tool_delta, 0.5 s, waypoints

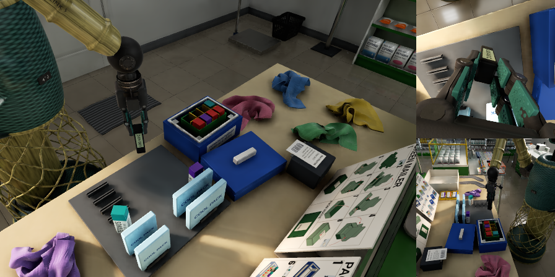R -183 569 634, 1 100 0, 97 -1 25, 28. Base. Camera 756, 4 69 72, 100 -6 0

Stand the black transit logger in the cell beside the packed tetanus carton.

R543580435501500478493 B500500500
